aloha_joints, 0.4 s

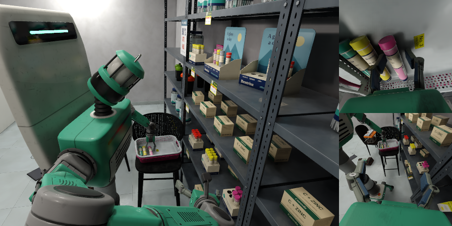R joints 138 46 24 115 24 -50 75, 416 -167 1233, -13 93 -35, 97 4 -25, 116. L joints 124 118 17 71 98 50 60, 81 748 749, 3 -15 -99, 97 23 0, 47. Torso joints 467. Base. Camera 365 -705 1742, -8 91 -40, 100 9 1
[2.158, 2.066, 0.299, 1.234, 1.713, 0.864, 1.040, 0.40, 2.411, 0.796, 0.410, 2.005, 0.422, -0.877, 1.318, 1.00, 0.467, 0.000, 0.000, 0.000]

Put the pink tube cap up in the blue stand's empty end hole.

[2.198, 2.071, 0.266, 1.211, 1.708, 0.861, 1.032, 0.40, 2.411, 0.796, 0.410, 2.005, 0.422, -0.877, 1.317, 1.00, 0.467, 0.000, 0.000, 0.000]
